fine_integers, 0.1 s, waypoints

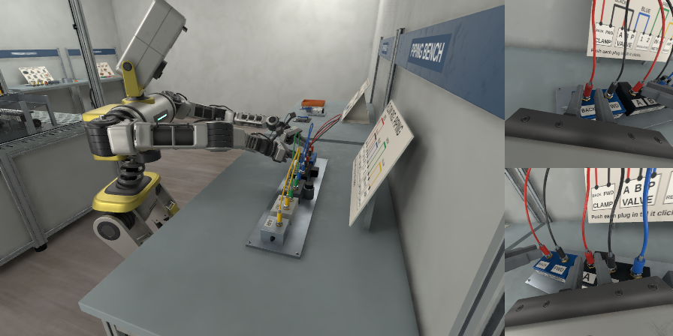R 612 138 89, 92 19 -34, 20 -98 -1, 21. L 652 280 89, 77 -55 -34, -58 -81 0, 21. Base. Camera 502 -867 497, -8 91 -42, 100 8 -2
61157,13790,8890,-24628,-2378,-17353,2148,65180,27986,8889,22102,-7062,15498,2147,0,0,0

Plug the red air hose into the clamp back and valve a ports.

56653,12651,10124,-24670,-2382,-17342,2148,61576,31021,10175,22137,-7137,15470,2147,-3,-2,-2
